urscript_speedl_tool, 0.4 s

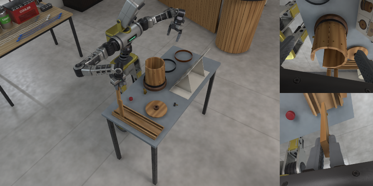R -240 1239 1231, -17 98 6, -68 -7 -73, 11. L 216 1117 1692, -29 94 -19, 54 0 -84, 110. Base. Camera 1499, -4 73 69, 100 6 0

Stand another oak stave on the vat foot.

speedl(in_tool([-0.063, -0.254, -0.033, 0.11, -0.02, 0.46]), a=5) # right
rq_move(254) # right
speedl(in_tool([0.000, 0.000, 0.000, 0.00, 0.00, 0.00]), a=5) # left
rq_move(0) # left
set_base([0.000, 0.000, 0.000])
